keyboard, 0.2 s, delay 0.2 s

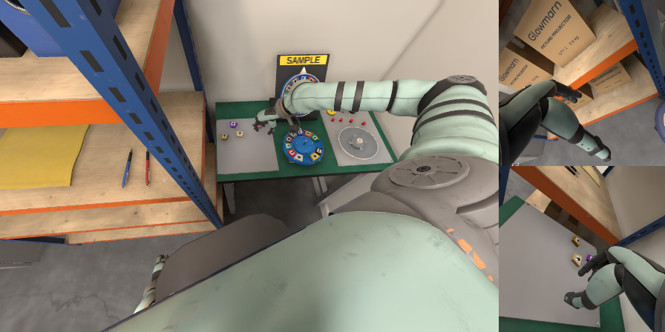R 72 532 412, 1 100 -1, -95 2 31, 20, tips 12 17 104, 12 63 105, 5 36 62. L -280 822 -46, 0 100 -1, 42 -1 -91, 81, tips 13 10 103, 18 -89 104, 3 -90 105. Base. Camera 903, 4 89 45, 100 -4 0

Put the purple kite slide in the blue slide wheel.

R> a24 w15 e16
